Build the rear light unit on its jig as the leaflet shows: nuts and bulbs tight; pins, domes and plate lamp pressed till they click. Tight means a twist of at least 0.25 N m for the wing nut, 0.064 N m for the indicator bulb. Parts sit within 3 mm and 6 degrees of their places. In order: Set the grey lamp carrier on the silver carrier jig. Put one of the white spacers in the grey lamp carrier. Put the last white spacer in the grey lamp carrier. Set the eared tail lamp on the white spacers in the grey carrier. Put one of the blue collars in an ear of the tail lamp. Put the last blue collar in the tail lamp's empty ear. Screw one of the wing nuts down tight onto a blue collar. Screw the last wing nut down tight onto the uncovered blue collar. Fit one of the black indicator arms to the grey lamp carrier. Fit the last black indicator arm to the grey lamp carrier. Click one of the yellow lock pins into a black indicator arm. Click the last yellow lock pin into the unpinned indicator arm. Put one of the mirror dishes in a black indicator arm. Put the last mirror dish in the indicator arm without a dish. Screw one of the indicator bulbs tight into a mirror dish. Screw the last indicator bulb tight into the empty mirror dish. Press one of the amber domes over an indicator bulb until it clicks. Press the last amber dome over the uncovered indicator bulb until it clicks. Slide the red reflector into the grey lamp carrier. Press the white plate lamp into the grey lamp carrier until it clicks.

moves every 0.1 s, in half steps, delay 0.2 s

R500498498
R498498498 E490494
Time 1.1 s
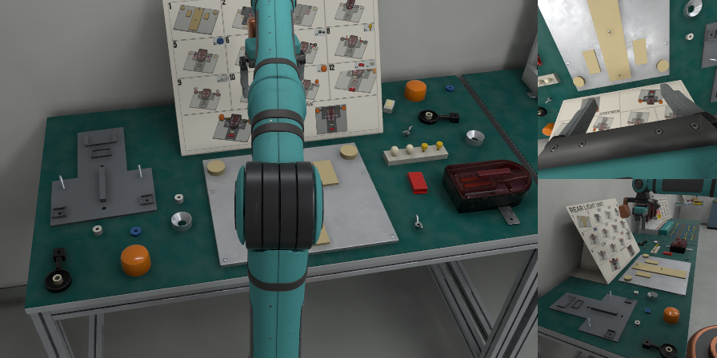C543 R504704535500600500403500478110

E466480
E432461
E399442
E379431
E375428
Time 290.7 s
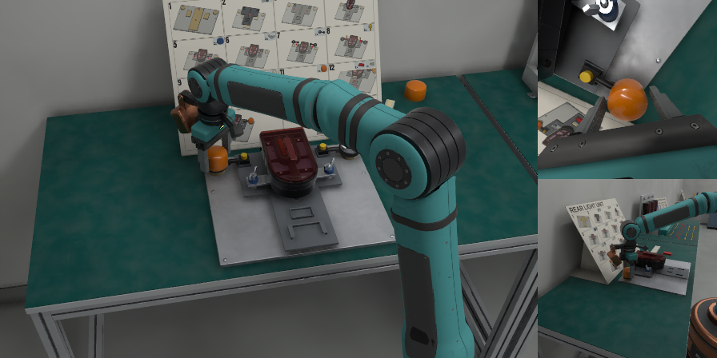C543 R470752532500600500443500418075

hold
hold
R502474499
R506446498500502500500
R522410497500506500500
R543390495500510500500
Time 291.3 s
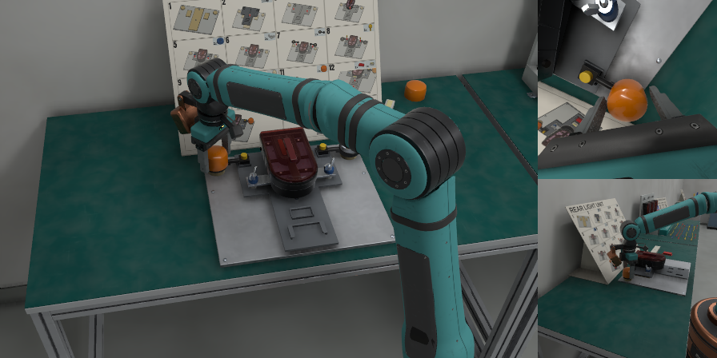C543 R470752532500600500443500418075

R573388492500518500500
R600400491500526500505
R625424492500534500500
R640446493500538500500
R647466498499542499500
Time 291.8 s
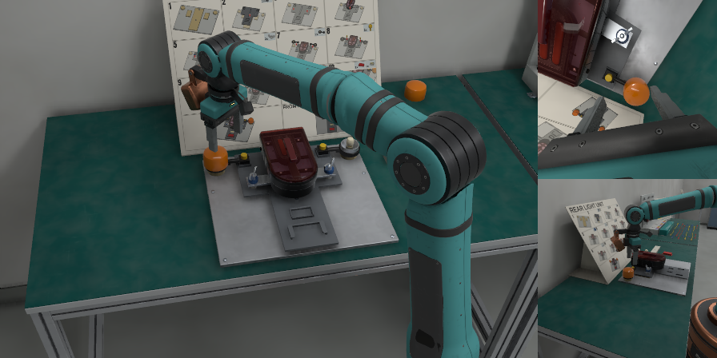C543 R479734531500600500436500423080

R651480502499544499500
R654488509498544499500
R655492515501546498500
R653494524501546498500
R652496529501548498500
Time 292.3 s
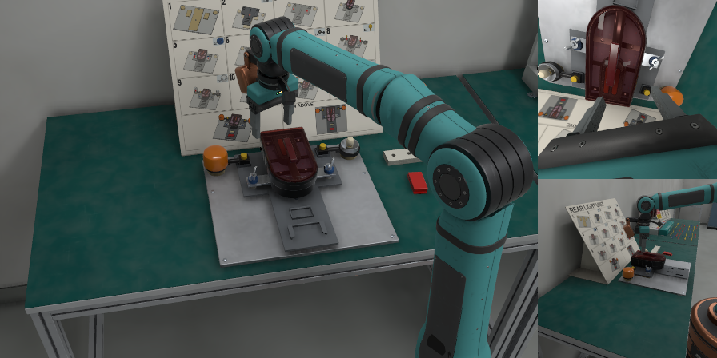C543 R507727531499600499417499444080

R649498537501548498500
R646496545501550498500
R644496555501550498500
R641496562501550498500
R637498570500550498500
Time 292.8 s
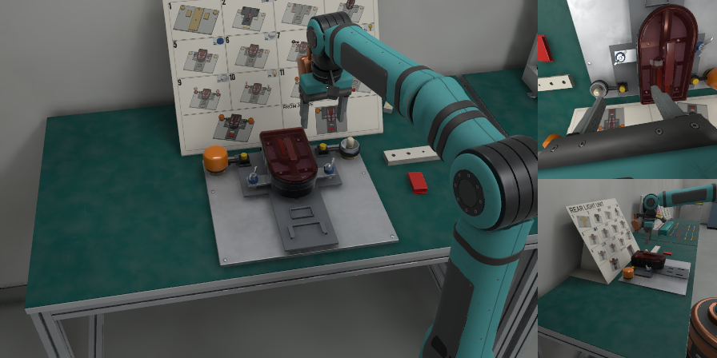C543 R540726538499600500403499477080

R633496578500550498500
R627496586500550498500
R623496593500550498500
R618498601502550498500
R612498607502550498500
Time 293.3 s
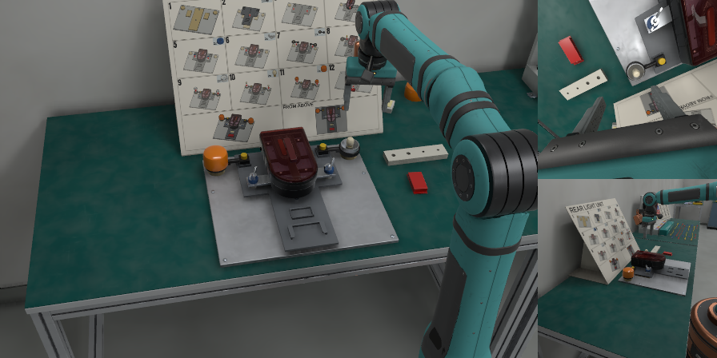C543 R563725551499600499400499508080

R606500612502550498500
R598504617499548498500
R591512622499546498500
R586520626500546500500
R579530626502544499500
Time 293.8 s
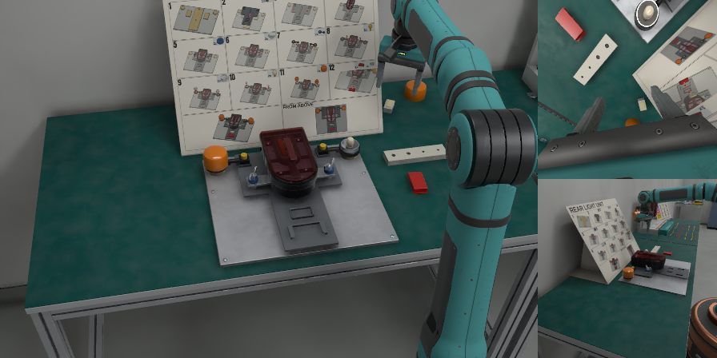C543 R585725572499600500409500540080

R574540626502542499500
R565554623502540499500
R558566617502538499500
R547576605502532499500
R538576591501528499500
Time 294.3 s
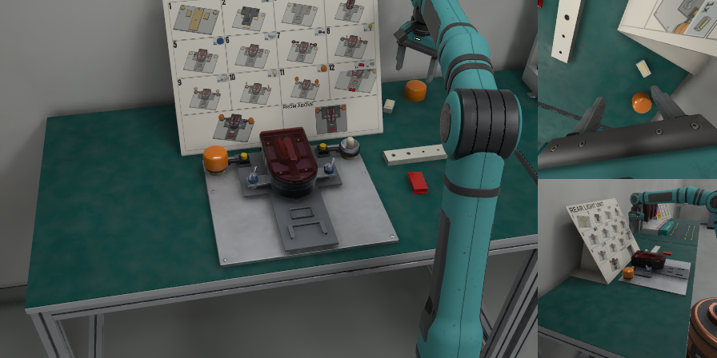C543 R600732597499600500425500566080

R528566570501520499500
R520548550501514498500
R511528527
R504512511500504500500
hold
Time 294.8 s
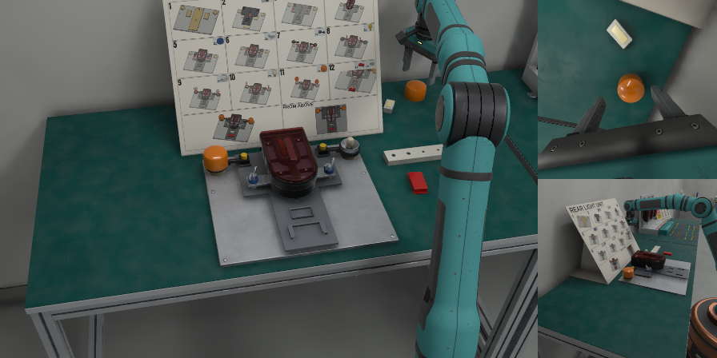C543 R608746615500600500438500578080

hold
R498498499
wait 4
R495496496
hold
hold
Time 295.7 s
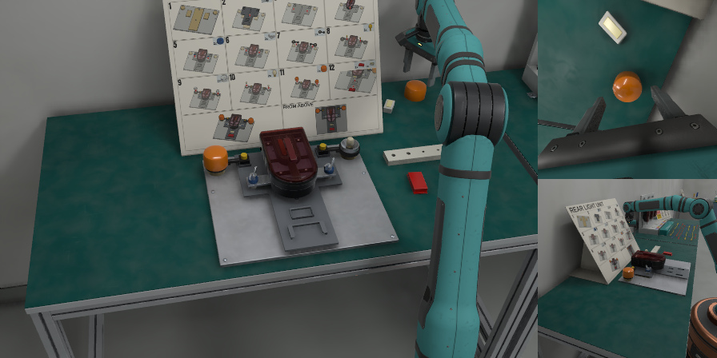C543 R609748616500600500439500579080

R497498498
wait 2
R500516500
R501536498
R503556500
R501566498
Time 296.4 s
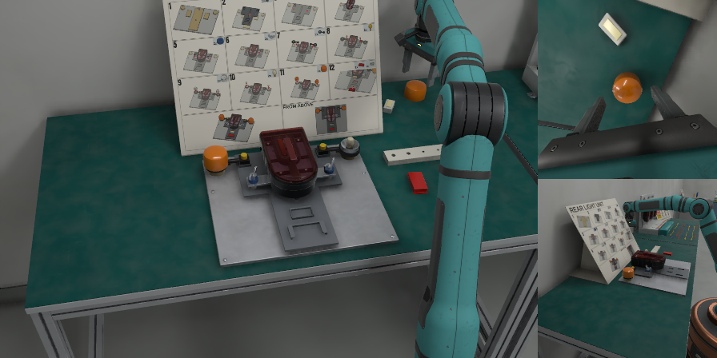C543 R608748616500600500439500579080

R500558497
R498546499
R498526499
hold
hold
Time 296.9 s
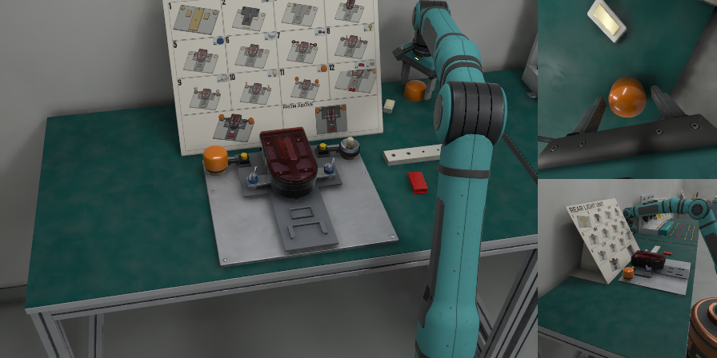C543 R609760616500600499439500579080

R498498496501500498460
R500496497501500498460
R500496497500500500460
R498496499500500500490
R498496499500500500490
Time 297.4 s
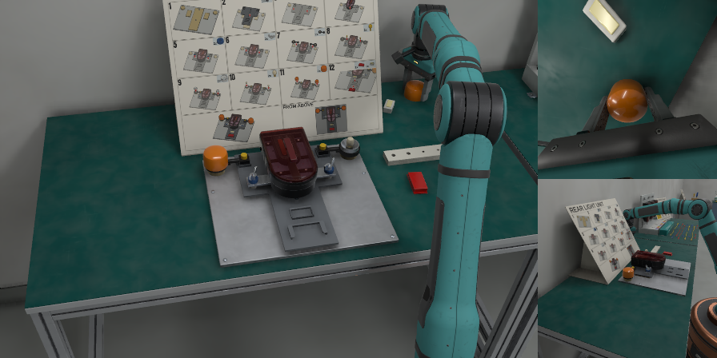C543 R609761616500600500439500579059

R498496499500500500490
hold
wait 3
R498472493
R495448486
R488416463
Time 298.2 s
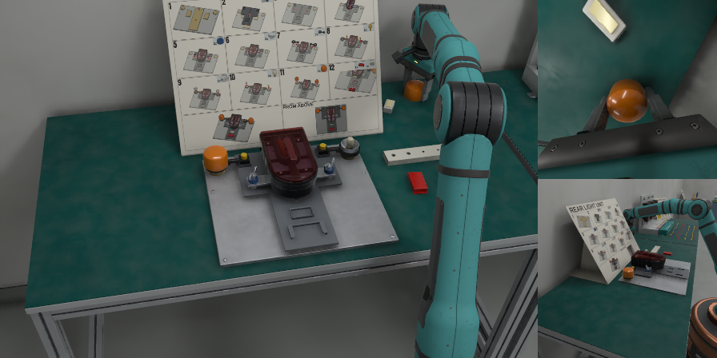C543 R609761616500600500439500579059

R480402437
R469406408
R459420386
R448442374
R440458368
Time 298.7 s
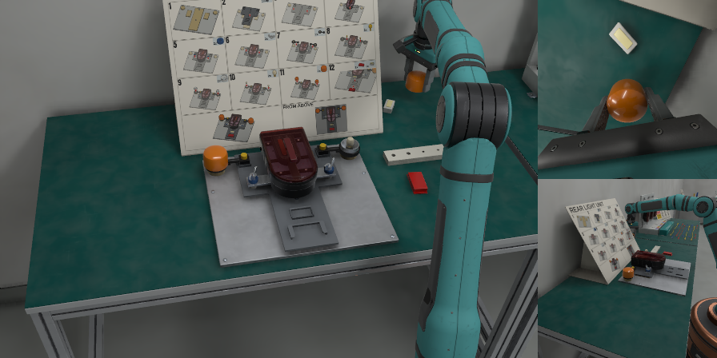C543 R606748609500600500439500579059

R430472368
R421480369
R413484373
R405488377
R399490382
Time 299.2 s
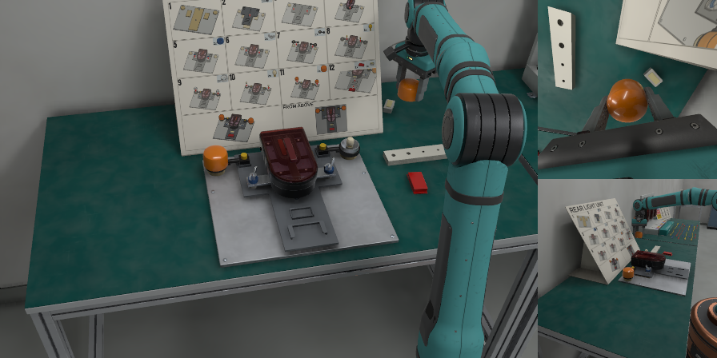C543 R595740584500600500439500579059

R393492390
R388496396
R383502403
R386512415
R394518428
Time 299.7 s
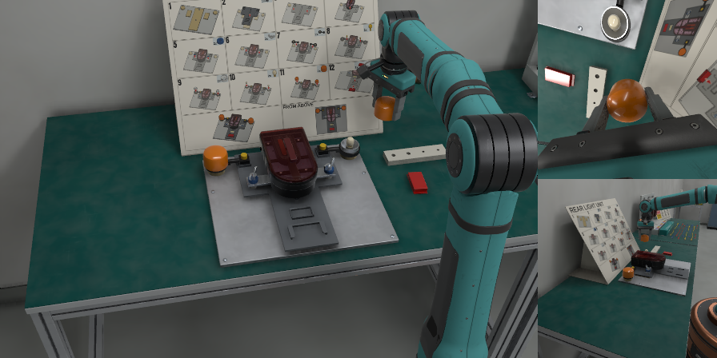C543 R575738561500600500439500579059

R417522447
R440522464
R466516479
hold
R494502495
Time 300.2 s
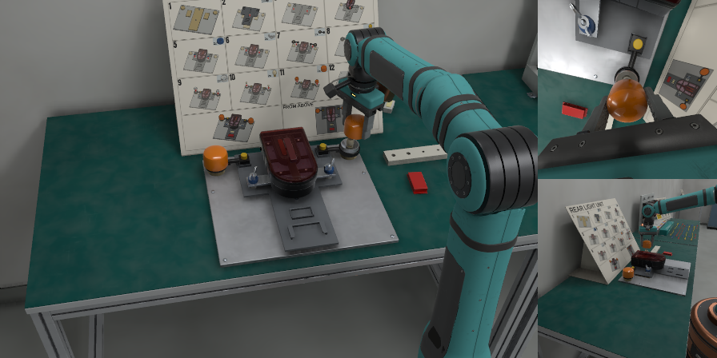C543 R556742548500600500439500579059

hold
hold
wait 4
R503498500
hold
hold
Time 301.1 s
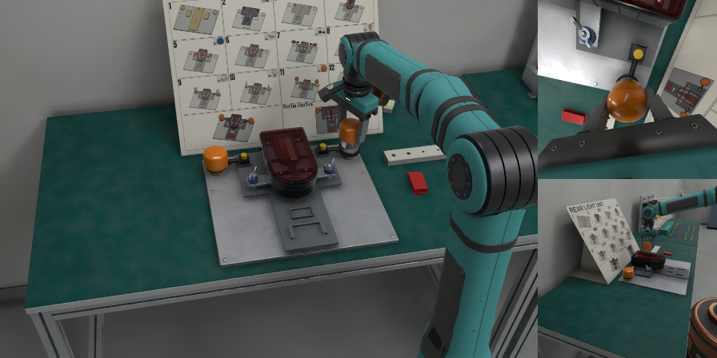C543 R553743547500600500439500579059

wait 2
R501504498
R501512498
R501518498
R501524498
R500534497
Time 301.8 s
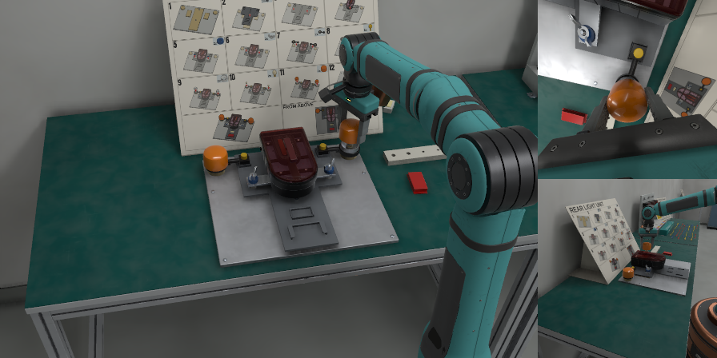C543 R554744547500600500439500579059

R501542496
R500544497
R501538498
R501532498
R501526498
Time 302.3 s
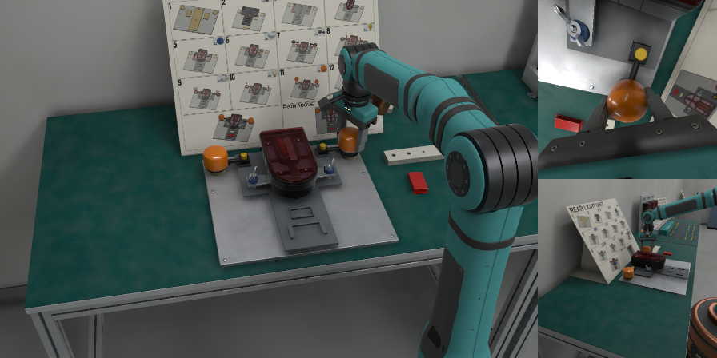C543 R554751547500600500439500579059

R501522498
R501520498
R501510498
R501498498
R500494500
R499492502
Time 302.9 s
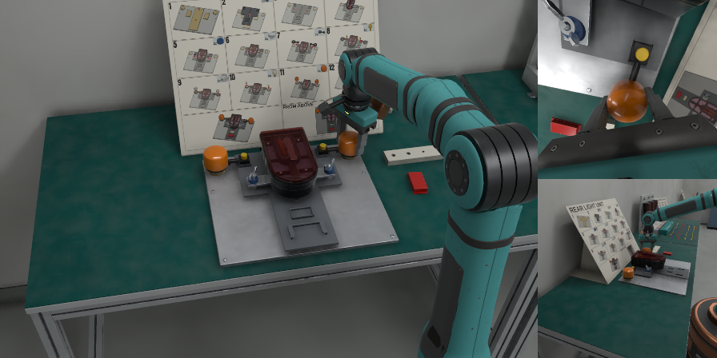C543 R554753547500600500439500579059

hold
R500492500
R500492500502502501500
hold
hold
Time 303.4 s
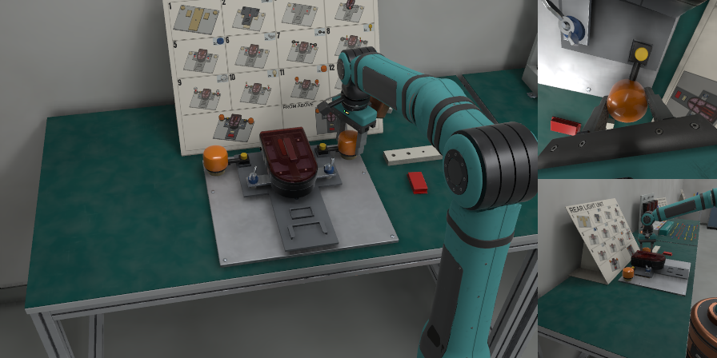C543 R554753547501600499439501579059

hold
R501496498
R501500498500500503515
hold
hold
R500500497500500500500
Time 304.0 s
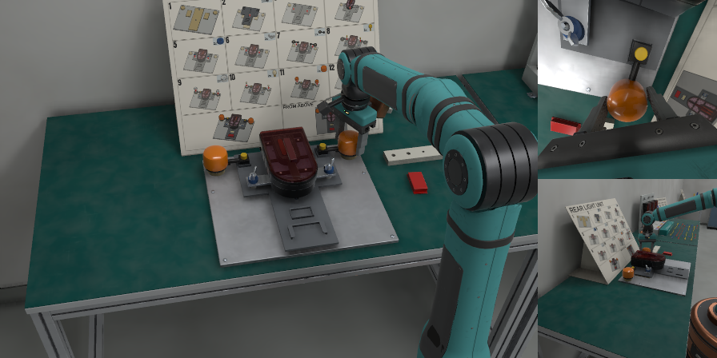C543 R554753547500600500439500579073

hold
hold
hold
R501474498
R501450498
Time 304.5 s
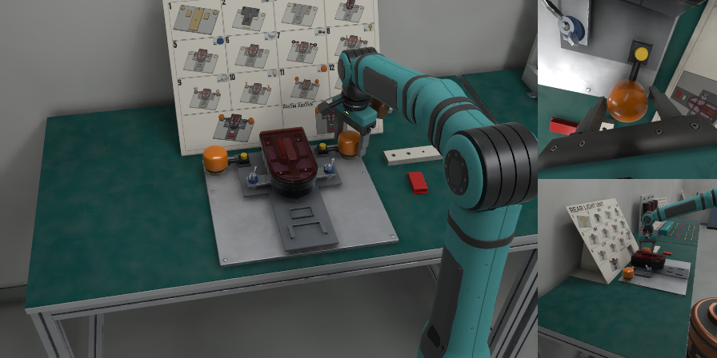C543 R554753547500600500439500579074

R510426493500504500500
R525418484500510500500
R553432467500522500500
R580454449500532500504
R601484436500542500500
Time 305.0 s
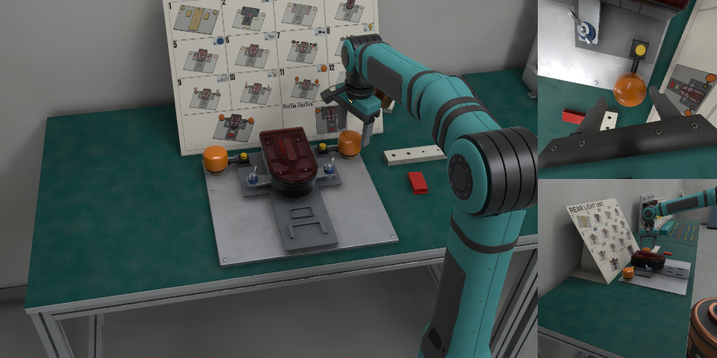C543 R556743546500600500442500581074

R614508427500546500500
R619528424500548500500
R620540423500548500500
R612546428501546498500
R600548437499540497500
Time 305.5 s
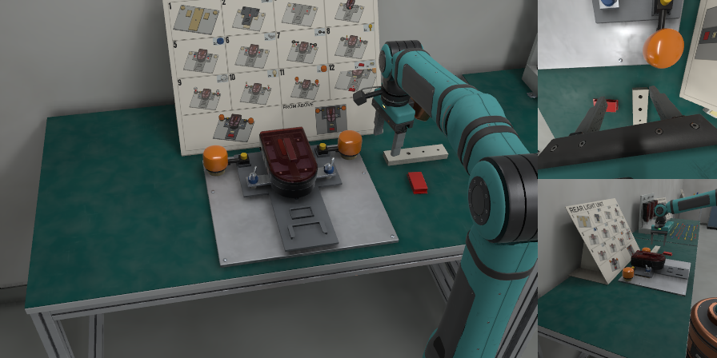C543 R576742534499600500467500594074

R576544449499532498500
R555536466498522498500
R531524478
R515512490500506498500
hold
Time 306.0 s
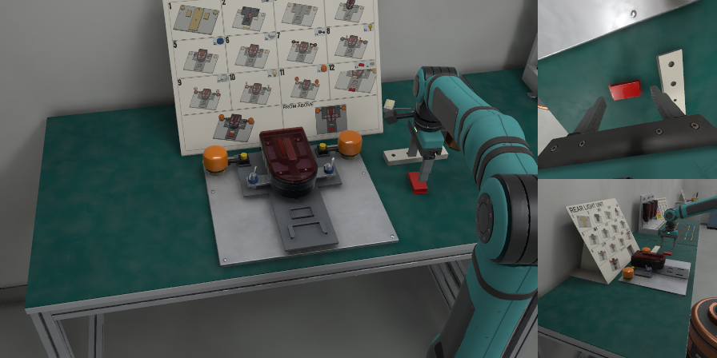C543 R593750523500600500490500599078

hold
hold
R500498498
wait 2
R500520498
R500540498
R500550498
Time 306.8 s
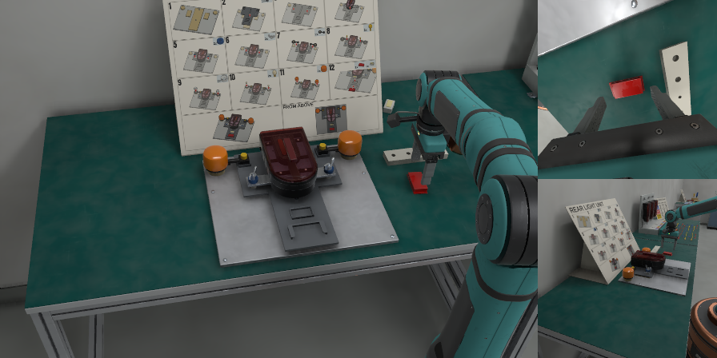C543 R594752523500600500492500600078

R500544498
R500528496
R500514496
R500504498
R500500498500500500460
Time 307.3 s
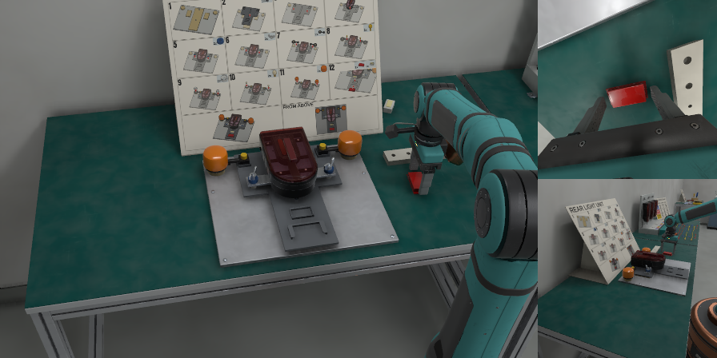C543 R594760523500600500492500600078

R500498498500500500460
R500498498500500500460
R500498498500500500490
R500498500500500500490
R500498500500500500490
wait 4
